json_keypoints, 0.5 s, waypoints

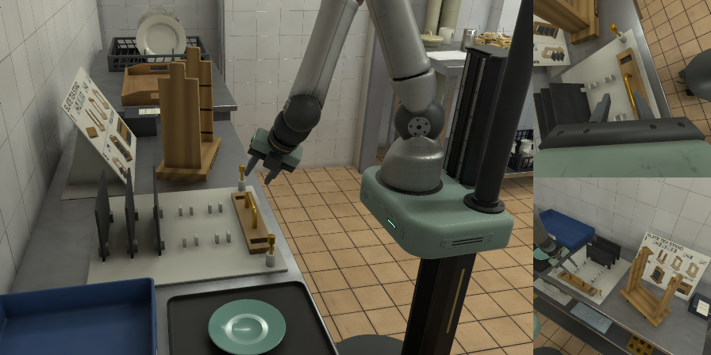R 422 -36 150, 28 -48 -83, -88 23 -42, 42. Base. Camera 671 949 650, -24 -86 -45, -97 25 2
{"arm": {"points": [388.8, 22.0, 249.9, 448.9, -42.9, 163.1, 394.7, -28.7, 137.0]}, "base": [0.0, 0.0, 0.000]}

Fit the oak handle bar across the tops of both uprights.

{"arm": {"points": [383.3, 51.2, 205.8, 448.4, -17.8, 126.1, 391.4, -15.9, 102.0]}, "base": [-0.2, 0.0, 0.000]}
